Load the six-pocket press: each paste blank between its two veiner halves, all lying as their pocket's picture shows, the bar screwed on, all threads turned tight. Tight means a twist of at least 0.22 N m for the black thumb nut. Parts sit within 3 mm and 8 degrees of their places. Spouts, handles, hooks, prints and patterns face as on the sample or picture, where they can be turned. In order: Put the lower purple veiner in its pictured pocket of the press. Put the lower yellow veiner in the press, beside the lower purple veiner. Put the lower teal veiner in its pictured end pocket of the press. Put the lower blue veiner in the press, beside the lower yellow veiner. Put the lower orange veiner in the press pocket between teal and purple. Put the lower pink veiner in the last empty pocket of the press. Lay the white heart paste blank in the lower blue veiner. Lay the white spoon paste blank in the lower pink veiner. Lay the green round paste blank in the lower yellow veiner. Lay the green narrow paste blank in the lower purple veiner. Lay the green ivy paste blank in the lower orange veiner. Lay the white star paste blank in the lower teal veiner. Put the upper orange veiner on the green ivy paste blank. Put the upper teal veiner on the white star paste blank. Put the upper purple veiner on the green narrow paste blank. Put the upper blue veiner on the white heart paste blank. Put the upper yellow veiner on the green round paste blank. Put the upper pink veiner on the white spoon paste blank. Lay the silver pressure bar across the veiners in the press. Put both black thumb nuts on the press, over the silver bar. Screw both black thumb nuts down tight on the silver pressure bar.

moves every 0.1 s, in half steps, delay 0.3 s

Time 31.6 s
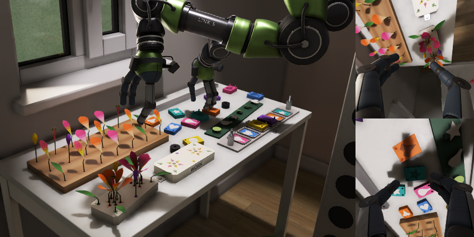C525 R525636575500600500560500420063t500460645i512539647m488539647e617551551 L478597467473596505547518413064t500541646i512460647m488460647e569551464

R502540499
R502528499
R502518499
R502508499
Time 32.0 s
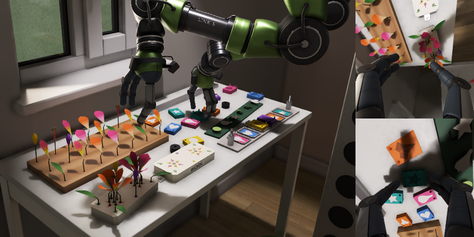C525 R525644575500600500560500420063t500460645i512539647m488539647e613550552 L478597467473596505547518413064t500541646i512460647m488460647e569551464

hold
hold
hold
hold
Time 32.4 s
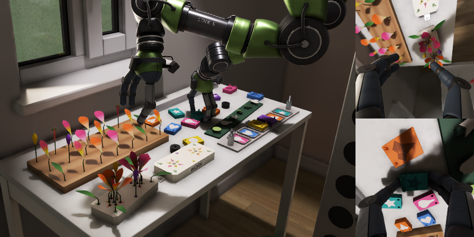C525 R525647574500600500560500420063t500460645i512539647m488539647e611550552 L478597467473596505547518413064t500541646i512460647m488460647e569551464

Rt500505500i500495500m500495500
hold
Rt500501500i500499500m500499500
Rt500508499i500494499m500494499
Rt500515497i500488498m500488498
Rt500520495i500484497m500484497
R502490499t500516497i500487498m500487498
R502474499t500513497i500489498m500489498
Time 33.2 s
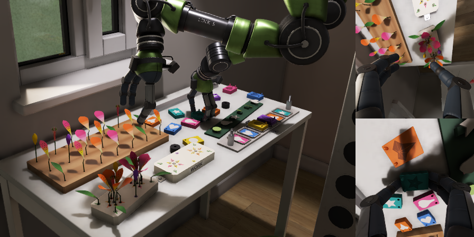C525 R525647574500600500560500420056t500463645i512536647m488536647e611550552 L478597467473596505547518413064t500541646i512460647m488460647e569551464

R509452501501508502500t500509499i500491499m500491499
R520432502500520500500t500507499i500493499m500493499
R544434507500544500500t500506499i500494499m500494499
R568454512500572500500t500506499
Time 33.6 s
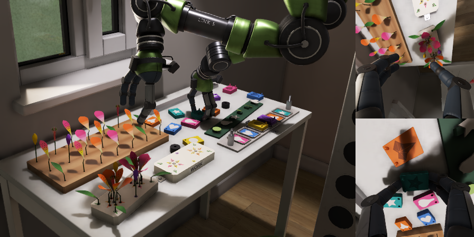C525 R525646574500600500560500420052t500466645i512535646m488535646e612550552 L478597467473596505547518413064t500541646i512460647m488460647e569551464

R592478518500598500500t500505499i500495499m500495499
R606492520501616502500
R613496522503624501500t500506500
R620500521502628499500t500508499i500494499m500494499
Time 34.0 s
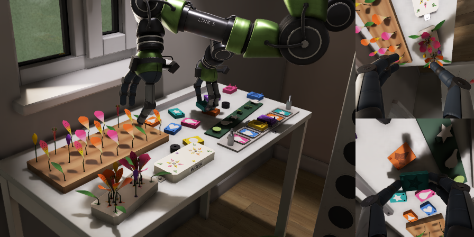C525 R530637575500600500544500410053t500465645i512535646m488535646e619551551 L478597467473596505547518413064t500541646i512460647m488460647e569551464

R620500521502630499500t500509499
R620500523500630500500
R622500522500632500500t500508499
R622500522500630500500
